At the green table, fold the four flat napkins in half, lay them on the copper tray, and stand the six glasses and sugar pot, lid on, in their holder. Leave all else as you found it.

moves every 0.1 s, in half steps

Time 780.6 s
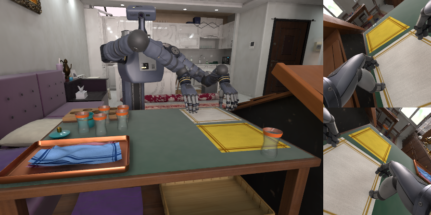C516 R540564474507600498520497402056t515511624i521582625m504583625r487583622l473585609e473482457 L585564483495600497480502598057t515489625i521418626m504417625r487417622l472415609e585540585

R498528506 L499528507
R498522506 L499522504
R500516503 L498516503
L499508502
L500504500
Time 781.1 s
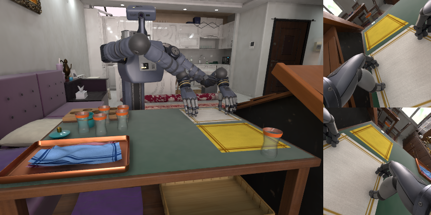C516 R540568475506600499520498402056t515511624i521582625m504583625r487583622l473585609e474486458 L585568484495600497480502598057t515489625i521418626m504417625r487417622l472415609e584542587

R499502502
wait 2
R500504500 L500504500
L500506500
R500504500 L500508500
R500504500 L500508500
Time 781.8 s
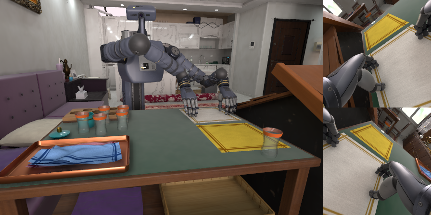C516 R540569475506600499520498402056t515511624i521582625m504583625r487583622l473585609e474486458 L585569484495600497480502598057t515489625i521418626m504417625r487417622l472415609e584542587

L499510502
R501504498
R501506498 L500510500
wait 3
R500506500t501500500
Rr500497500l500497500 Lt500498500i500502500m500502501r500502500l500502500
Rt501505500i500498500m500499500r500494500l500494500 Lt501496500m500501501r500505500l500505500
Rt501508500i500496500m500498500 Lt500498500m500502500r500501500l500501500
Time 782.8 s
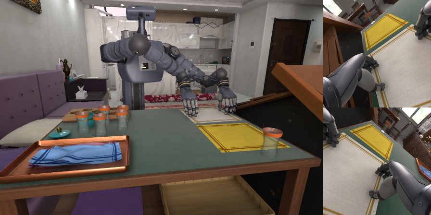C516 R540569475506600499520498402056t515512624i521582625m504583625r487581622l473582609e474486458 L585569484495600497480502598055t515489624i521419626m504418626r487419622l472418609e584542587

Rm500497500r500496500 Lt501495500i500502500r500505500l500504500
Rt500507500i500497500r500497500l500498500 Lt501492499i500503499m500502499
Ri500497500m500497500r500497500l500497500 Li500504500m500502500l500504500
Rm500497500r500497500l500496500 Lt501492500i500503500m500502500r500502500l500502500
R500504497r500497500 Lt500501500i500497500m500500501r500495500l500495500
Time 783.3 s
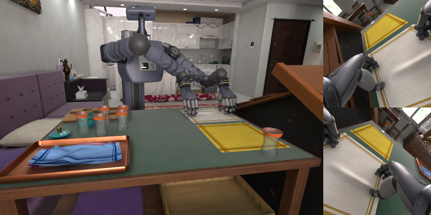C516 R540569475506600499520498402047t515516625i521577626m504579625r487575622l473577609e474486458 L585569484495600497480502598049t515485624i521423626m504420625r487424622l472422609e584542587

R501504498500500500500m500498500r500497500l499497500 L501504498500500500500t500502501m500499500l500495500
Ri500499500m500498500r500497500
Ri500498500m500498500l500498500
Rt501503500m500498500l500498500 Lt500501500
Rm500498500r500499500
Ri500499500m500498500r500498500l500498500 Lt500502500
